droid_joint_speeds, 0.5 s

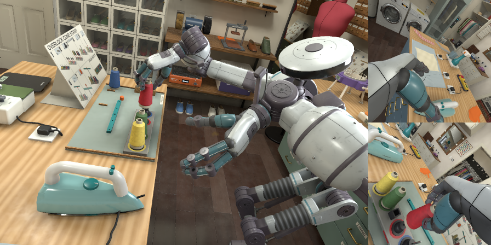R joints 121 36 -57 117 55 -91 34, 748 -38 1079, 31 -11 -95, 83 53 21, 37, tips 21 28 153, 34 86 155, 9 85 154. L joints 47 99 19 142 -123 93 -15, 603 434 1163, 89 -13 -43, -4 -97 22, 119, tips 21 14 152, 30 -130 154, 6 -130 154. Torso joints 271. Base. Camera 684 951 1523, -9 -85 -51, -98 0 18

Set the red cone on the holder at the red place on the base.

[-0.17, 0.06, -0.09, 0.09, -0.15, 0.12, 0.06, 0.82, 0.000, 0.000, 0.000, 0.000, 0.000, 0.000, 0.000, 0.000, 0.000, 0.00, 0.00, 0.00, 0.00, 0.00, 0.00, 0.00, 0.00, 0.000, 0.000, 0.000, 0.000, 0.000, 0.000, 0.000, 0.000, 0.000, 0.000, 0.000, 0.000, 0.000]
